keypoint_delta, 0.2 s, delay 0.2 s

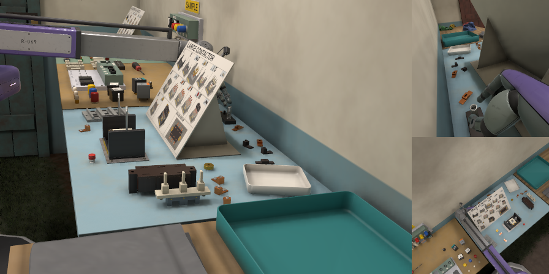R 93 407 1521, 61 75 -25, -39 0 -92, 10, tips 15 27 123, 15 68 123, 7 36 87, -9 32 78, -18 33 70. Base. Camera 479, 2 34 94, 100 -5 0

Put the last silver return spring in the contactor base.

R506505493497501494501500502t500500500i500500500m500500500r500500499l500500500 B500500500
